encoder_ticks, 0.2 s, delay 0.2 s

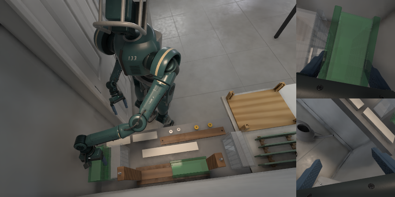R joints -27 18 -18 121 -144 50 -91, 295 -73 45, 42 60 -68, 83 5 56, 110. L joints 70 6 -69 49 -140 88 83, 649 126 184, 28 29 -92, 69 -73 -2, 80. Torso joints 489. Base. Camera 451 522 1076, -29 -40 -87, -60 78 -16
1736,2253,1842,3425,404,2618,1015,110,2848,2114,1258,2600,452,3050,2988,80,489,0,0,2048

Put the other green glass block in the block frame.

1732,2254,1842,3425,404,2613,1012,110,2956,2120,1291,2712,507,3173,2940,67,490,0,0,2048
